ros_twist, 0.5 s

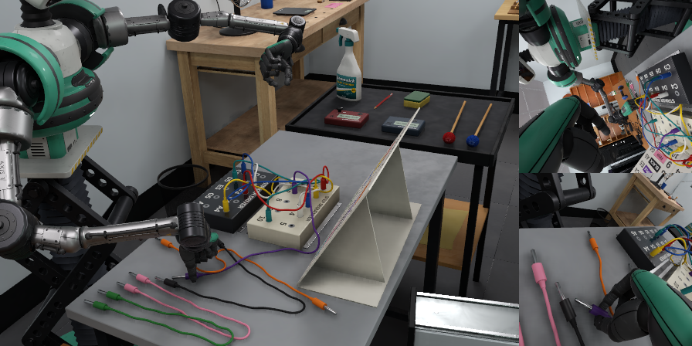R 356 -289 815, -6 1 -100, -8 100 1, 1, tips 15 36 125, 16 58 126, 6 44 69, -10 40 61, -21 39 55. L 562 203 1075, 26 -86 -43, 95 30 -1, 8, tips 15 -30 124, 15 -63 125, 6 -43 74, -10 -40 66, -22 -39 59. Base. Camera 580 -1249 1550, -6 89 -46, 100 3 -7

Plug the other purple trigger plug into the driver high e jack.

right_twist: {linear: {x: 0.006, y: -0.003, z: 0.002}, angular: {x: -0.05, y: 0.54, z: 0.01}}
right_gripper: {position: 0.000}
right_thumb: {thumb_x: 0.000, thumb_y: 0.000, thumb_z: 0.000}
right_index: {index_x: 0.000, index_y: 0.000, index_z: 0.000}
right_middle: {middle_x: 0.000, middle_y: 0.001, middle_z: -0.009}
right_ring: {ring_x: 0.000, ring_y: 0.002, ring_z: -0.006}
right_little: {little_x: -0.002, little_y: 0.002, little_z: -0.006}
left_twist: {linear: {x: 0.000, y: 0.000, z: 0.000}, angular: {x: 0.00, y: 0.00, z: 0.00}}
left_gripper: {position: 0.009}
left_thumb: {thumb_x: 0.000, thumb_y: 0.000, thumb_z: 0.000}
left_index: {index_x: 0.000, index_y: 0.000, index_z: 0.000}
left_middle: {middle_x: 0.000, middle_y: 0.000, middle_z: 0.000}
left_ring: {ring_x: 0.000, ring_y: 0.000, ring_z: 0.000}
left_little: {little_x: 0.000, little_y: 0.000, little_z: 0.000}
cmd_vel: {linear: {x: 0.000, y: 0.000}, angular: {z: 0.000}}
